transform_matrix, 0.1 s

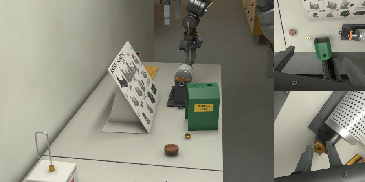R 522 -110 151, -1 0 -100, 45 89 -1, 30. L 474 305 458, 0 0 -100, 0 -100 0, 110. Base. Camera 4 1678 754, 39 -84 -38, -91 -41 -3
right matrix: -0.894 0.448 -0.005 0.522 0.448 0.894 -0.004 -0.110 0.003 -0.006 -1.000 0.151; gripper: 0.030
left matrix: 1.000 0.000 -0.001 0.474 0.000 -1.000 0.000 0.305 -0.001 0.000 -1.000 0.458; gripper: 0.110
base: 0.000 0.000 0.000

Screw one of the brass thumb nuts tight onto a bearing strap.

right matrix: -0.913 0.408 -0.003 0.522 0.409 0.913 -0.004 -0.110 0.002 -0.005 -1.000 0.150; gripper: 0.019
left matrix: 1.000 0.000 0.000 0.474 0.000 -1.000 0.000 0.306 0.000 0.000 -1.000 0.458
